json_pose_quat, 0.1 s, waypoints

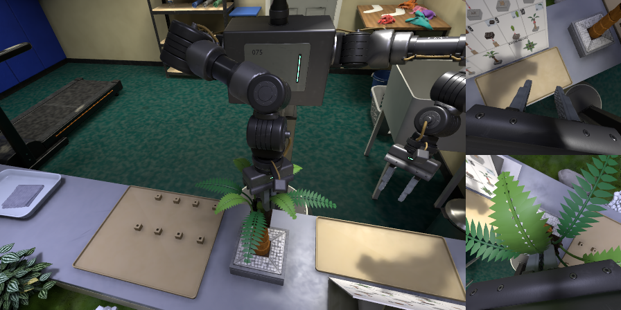R 593 11 318, 13 5 -99, 54 -84 3, 4. L 473 345 274, 33 -27 -91, -64 -77 0, 43. Base. Camera 993 24 845, -73 -17 -66, -17 98 -7
{"right": {"position": [0.593, 0.011, 0.318], "rotation": [0.005, -0.957, -0.283, -0.068], "gripper": 0.004}, "left": {"position": [0.473, 0.345, 0.274], "rotation": [0.075, 0.918, -0.332, 0.204], "gripper": 0.043}, "base": [0.000, 0.000, 0.000]}

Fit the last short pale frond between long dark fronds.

{"right": {"position": [0.593, 0.011, 0.316], "rotation": [0.006, -0.957, -0.283, -0.065], "gripper": 0.000}, "left": {"position": [0.473, 0.345, 0.273]}, "base": [0.000, 0.000, -0.001]}
